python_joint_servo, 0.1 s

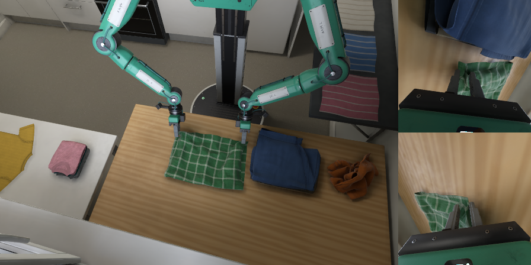R joints 43 34 -107 88 -1 -49 10, 484 -166 812, 54 7 -84, -83 -9 -54, 22. L joints 38 33 -105 90 -3 -61 19, 452 174 810, 55 6 -83, 83 9 55, 22. Torso joints 923. Base. Camera 981 189 1984, -40 -19 -90, -24 97 -9
right.servo_j([0.742, 0.587, -1.869, 1.535, -0.023, -0.860, 0.170])
right.gripper.move(0.022)
left.servo_j([0.669, 0.574, -1.832, 1.578, -0.050, -1.064, 0.335])
left.gripper.move(0.022)
torso.move(0.923)
base.move(0.000, 0.000, 0.000)

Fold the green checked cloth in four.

right.servo_j([0.746, 0.612, -1.867, 1.596, -0.023, -0.897, 0.164])
left.servo_j([0.671, 0.598, -1.830, 1.640, -0.052, -1.102, 0.329])
